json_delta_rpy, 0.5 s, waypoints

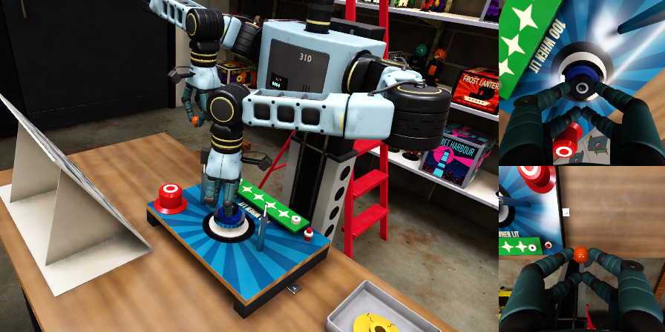R 355 -83 201, 0 0 -100, 0 -100 0, 16, tips 19 -17 131, 19 15 130, -19 6 128, -19 -6 128. L 454 132 103, 0 0 -100, 79 62 0, 28, tips 19 22 130, 19 -22 130, -19 -7 126, -19 6 125. Base. Camera 850 576 534, -63 -60 -49, -73 68 10

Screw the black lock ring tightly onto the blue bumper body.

{"right": {"position": {"x": -0.2, "y": 0.0, "z": 0.3}, "grip": 0.00, "thumb": {"thumb_x": 0.4, "thumb_y": 9.1, "thumb_z": -3.4}, "index": {"index_x": -1.0, "index_y": -15.0, "index_z": -6.0}, "middle": {"middle_x": 0.0, "middle_y": -6.9, "middle_z": -3.4}, "ring": {"ring_x": 0.0, "ring_y": 6.8, "ring_z": -3.3}}, "left": {"position": {"x": -21.7, "y": -1.4, "z": 0.7}, "rotation": {"roll": 0.0, "pitch": -0.1, "yaw": -71.1}, "grip": 0.11, "thumb": {"thumb_x": 0.0, "thumb_y": -20.1, "thumb_z": -8.0}, "index": {"index_x": 0.0, "index_y": 29.5, "index_z": -14.0}, "middle": {"middle_x": 0.0, "middle_y": 12.6, "middle_z": -6.3}, "ring": {"ring_x": 0.0, "ring_y": -12.4, "ring_z": -6.3}}, "base": {"forward": -0.1, "left": 0.1, "turn_left": 0.0}}
